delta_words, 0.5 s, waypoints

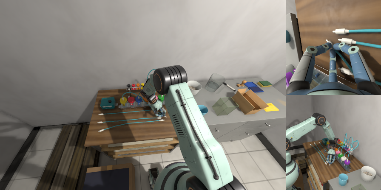R 163 736 406, 53 80 -29, -69 61 39, 6, tips 0 -14 148, 9 3 144, -9 3 144. Base. Head -6 50. Camera 1552, 0 77 64, 100 0 0

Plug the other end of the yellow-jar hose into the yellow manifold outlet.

R left 19 up 63 near 2 tipaway 8 ccw 1 tipleft 3 close 4t500496498i485494490m513496492 B500500500
